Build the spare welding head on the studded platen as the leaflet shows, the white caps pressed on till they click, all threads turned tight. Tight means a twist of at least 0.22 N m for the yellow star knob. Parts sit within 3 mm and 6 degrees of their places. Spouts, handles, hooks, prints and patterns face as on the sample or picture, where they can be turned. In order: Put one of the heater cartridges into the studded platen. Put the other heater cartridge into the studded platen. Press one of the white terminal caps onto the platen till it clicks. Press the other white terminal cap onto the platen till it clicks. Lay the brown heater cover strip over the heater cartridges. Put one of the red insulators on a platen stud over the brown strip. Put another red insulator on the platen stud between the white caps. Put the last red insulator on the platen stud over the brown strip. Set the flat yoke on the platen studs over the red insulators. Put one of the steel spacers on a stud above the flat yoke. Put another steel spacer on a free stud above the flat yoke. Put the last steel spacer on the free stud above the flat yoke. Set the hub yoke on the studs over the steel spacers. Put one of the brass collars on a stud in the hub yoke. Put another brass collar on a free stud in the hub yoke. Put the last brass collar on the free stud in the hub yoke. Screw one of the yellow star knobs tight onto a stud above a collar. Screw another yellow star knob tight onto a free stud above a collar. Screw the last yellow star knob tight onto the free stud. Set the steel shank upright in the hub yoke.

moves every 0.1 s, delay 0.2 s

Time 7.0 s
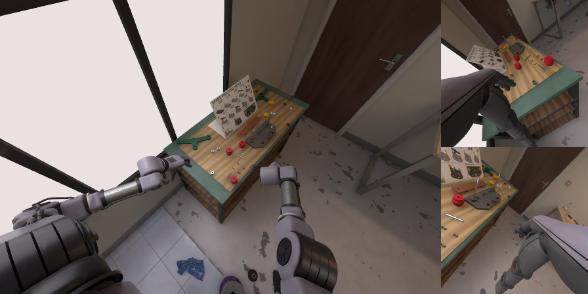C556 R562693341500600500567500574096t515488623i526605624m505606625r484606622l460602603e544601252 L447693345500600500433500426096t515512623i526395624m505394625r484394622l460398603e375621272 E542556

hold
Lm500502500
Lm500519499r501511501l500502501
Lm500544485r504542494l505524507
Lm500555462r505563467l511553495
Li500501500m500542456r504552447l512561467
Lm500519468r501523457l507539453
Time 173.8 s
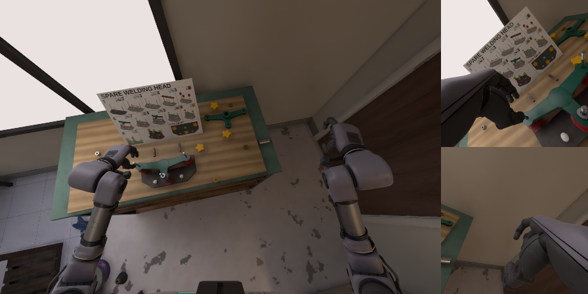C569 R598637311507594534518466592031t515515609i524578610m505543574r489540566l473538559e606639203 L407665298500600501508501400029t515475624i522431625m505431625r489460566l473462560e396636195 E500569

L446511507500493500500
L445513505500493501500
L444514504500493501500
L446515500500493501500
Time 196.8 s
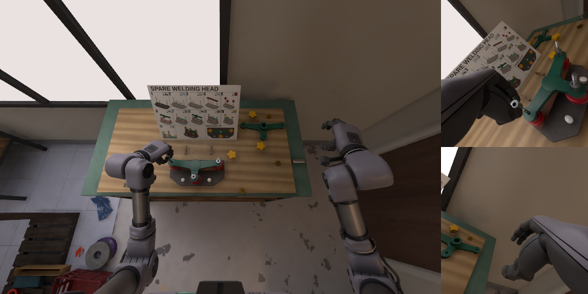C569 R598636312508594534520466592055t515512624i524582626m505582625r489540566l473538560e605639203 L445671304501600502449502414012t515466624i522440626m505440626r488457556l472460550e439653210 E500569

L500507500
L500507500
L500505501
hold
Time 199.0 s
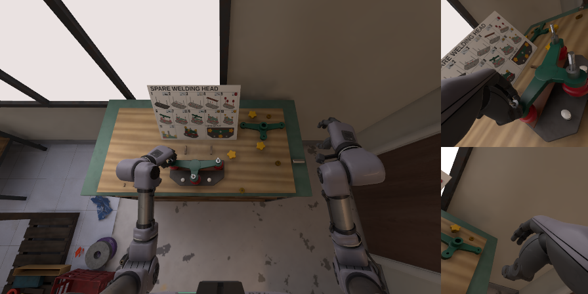C569 R594642317507595532518467593055t515512624i524582626m505582625r489540566l473538560e592646210 L445683304501600502449502414015t515468625i522439626m505439626r488457556l472460550e440653206 E500569

R474539538492489500500 L500485500500499500500t500503500i500497500m500497500
R475540538492489500500 L498472500501496500500t500507500i501493500m500493500r500501503l500501503
R476539537492489500500 L494461501503492499500t500505500i501494500r500502506l500501504
R476541538491489499500 L489455503506488499500i500497500m500497500r500503507l500501504
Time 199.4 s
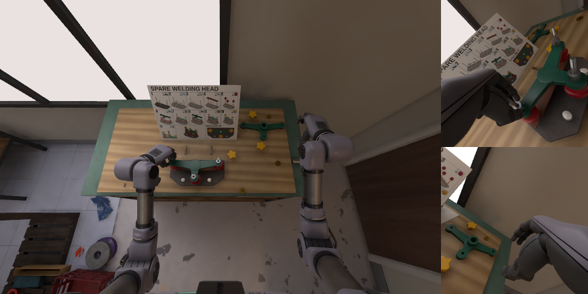C569 R584658332503598522504478598055t515512624i524582626m505582625r489540566l473538560e573650225 L444678304501600502451502413021t515471625i522435626m505436626r488458556l472460551e440653207 E500569

R476540537492489499500 L484457503508484499500m500500499r500501506l500501505
R476541537492489500500 L479460504508482498500r500500504l500501504
R477542536492489500500 L475463505508482498500l500501504
R478543535492490500500 L470466508508482499500r500500502
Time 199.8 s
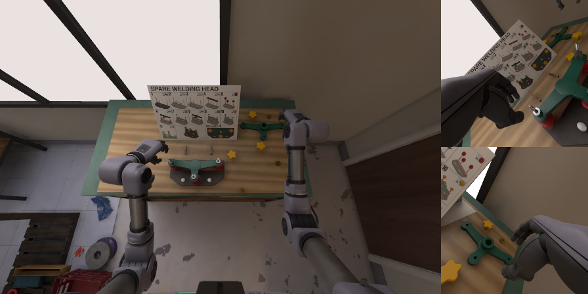C569 R574675347501600510488491599055t515512624i524582626m505582625r489540566l473538560e563645242 L439660306501599512470512405027t515474625i522432626m505433625r489460564l473462557e436653207 E500569

R479543533494492500500 L468468508509482499500
R486537523496495500500 L466472508509482499500
R491530514 L464474508509482499500
R498518506 L462476510508483499500
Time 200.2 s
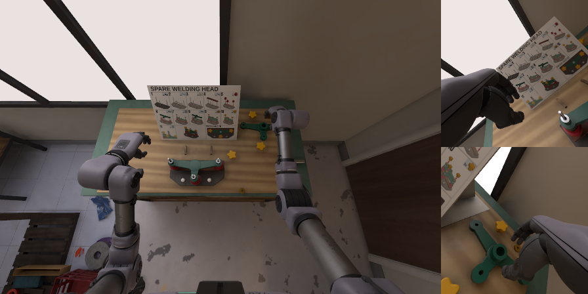C569 R565691360499600500476500597055t515512624i524582626m505582625r489540566l473538560e558636258 L426646309498597524495524403027t515474625i522432626m505433625r489460566l473462559e423650207 E500569

L462478510508484499500
L467483508505489499500
L477490506503494499500
L488495504501498500500
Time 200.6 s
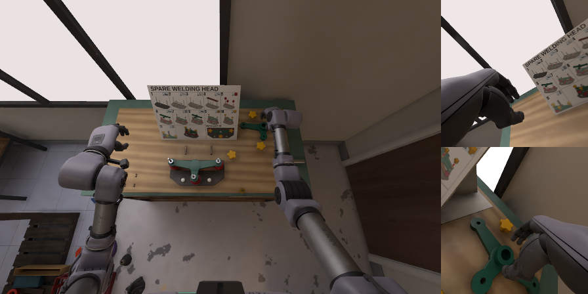C569 R564696361500600500476500597055t515512624i524582626m505582625r489540566l473538560e558634261 L411637314494594533516534407027t515474625i522432626m505433625r489460566l473462559e403643207 E500569

L496499501
hold
hold
R499504499
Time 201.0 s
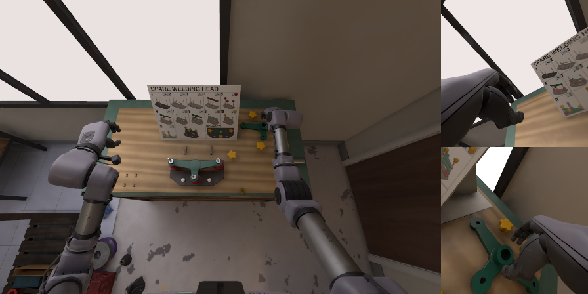C569 R565696361500600500476500597055t515512624i524582626m505582625r489540566l473538560e558634260 L408636315494594534517534408027t515474625i522432626m505433625r489460566l473462559e397639206 E500569

R497508498
R496514498 L500500500
R497517498t500502500i500498500m500498500
R499514499t500505500i500495500m500495500
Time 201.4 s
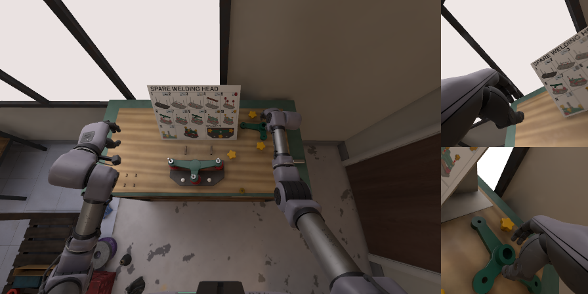C569 R564699361500600500476500597055t515512624i524582626m505582625r489540566l473538560e557634260 L408636315494594534517534408027t515474625i522432626m505433625r489460566l473462559e397639206 E500569

R500510500t500505500m500495500
Rt500505500i500495500m500495500
Rt500504500i499495500m500495500
R500500500t500504500i499494500m500495500
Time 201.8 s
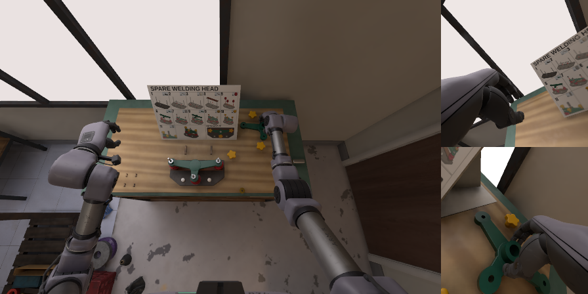C569 R564703361500600500476500597045t515516624i523577626m505577625r489540566l473538560e557633262 L408636315494594534517534408027t515474625i522432626m505433625r489460566l473462559e397639206 E500569

Rt500504500i499494500m500495500
Rt500504500i500499500m500495500
Rt500499500i500498500m500499500
Rt501514497i499492498m500494498r500501498l500500498
Rt502528492i499484496m500487495r500500497
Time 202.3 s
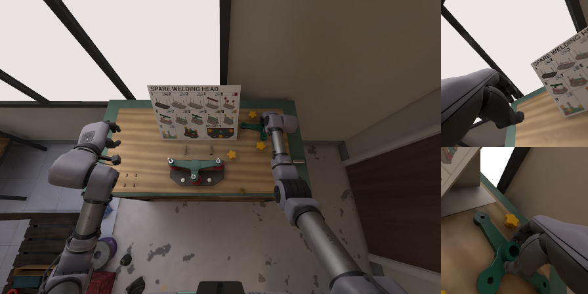C569 R564703361500600500476500597038t515519624i523572626m505572626r489540566l473538560e557633262 L408636315494594534517534408027t515474625i522432626m505433625r489460566l473462559e398639206 E500569

Rr500500497l500500497
Rt503528492i499484496m500487496r500500497
Rt503529492i499483496m500487496r500500497l500500498
Rt503529491m500486495r500500497l500500498
R500499500t504531490i499483495r500500497l500500498
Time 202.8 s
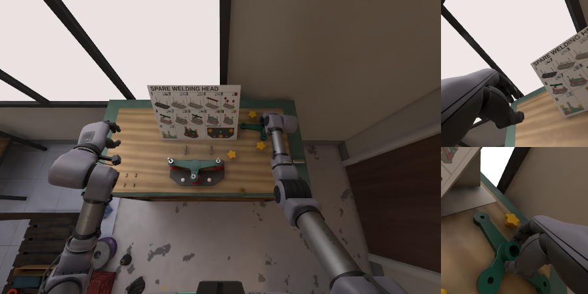C569 R564703361500600500476500597034t514522624i523571625m505570625r489540562l473538557e557633262 L408636315494594534517534408027t515474625i522432626m505433625r489460566l473462559e397639206 E500569

R500494500i499482495m500486495r500501497l500500498
R500486499t504532490m500485495r500501497l500501498
R501472495t504534488i498481494m500484494l500501498
R503462489501501500500t505538485i498479493m500483493r500501498l500501498
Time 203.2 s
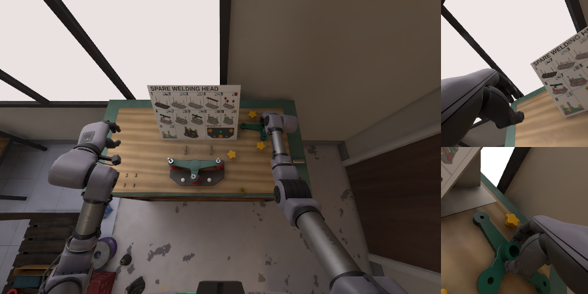C569 R563703360500600499476500597033t514522624i523571626m505570625r488540558l473538554e557634260 L407636315494594534517534408027t515474625i522432626m505433625r489460566l473462559e397639206 E500569

R504454481500503500500l500501498
R505452476500504500500r500502499
R505453474500503500500m500482493l500501499
R506458474500503500500
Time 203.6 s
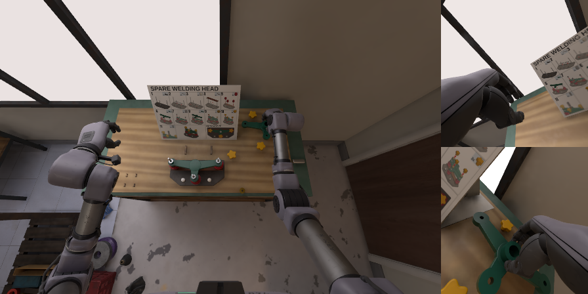C569 R564687354500600500478500598033t514522624i523571626m505570625r488542556l472539552e557641251 L408636315494594534517534408027t515474625i522432626m505433625r489460566l473462559e397639206 E500569

R505468480499502500500
R503478487
R502488494
R501495498
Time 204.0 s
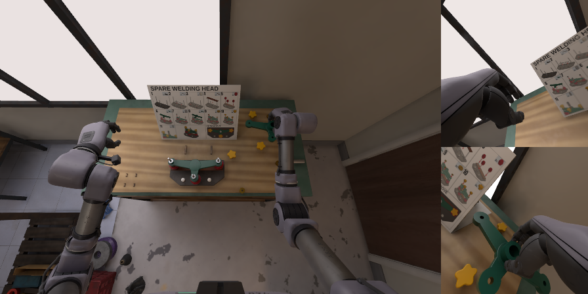C569 R566673345500600500482500598033t514522624i523571626m505570625r488543556l472540551e558644245 L408636315494594534517534408027t515474625i522432626m505433625r489460566l473462559e397639207 E500569

hold
hold
hold
hold
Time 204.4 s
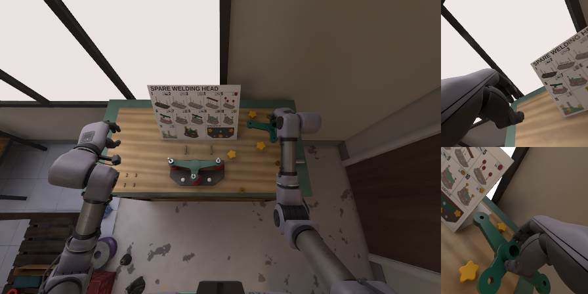C569 R566671344500600500482500598033t514522624i523571626m505570625r488543556l472540551e558644244 L407636315494594534517534408027t515474625i522432626m505433625r489460566l473462559e397639206 E500569

hold
R501498501
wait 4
B499506502
B496516506
